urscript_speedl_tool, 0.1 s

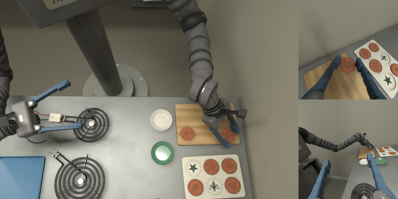R -236 598 194, 93 7 36, 35 13 -93, 124. L 298 768 125, 54 72 -44, -63 0 -78, 52. Camera 826, 0 94 33, 100 0 0

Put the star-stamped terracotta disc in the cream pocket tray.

speedl(in_tool([0.000, 0.000, 0.000, 0.00, 0.00, 0.00]), a=5) # right
rq_move(0) # right
speedl(in_tool([-0.023, 0.261, -0.014, -0.26, 0.00, 0.27]), a=5) # left
rq_move(155) # left
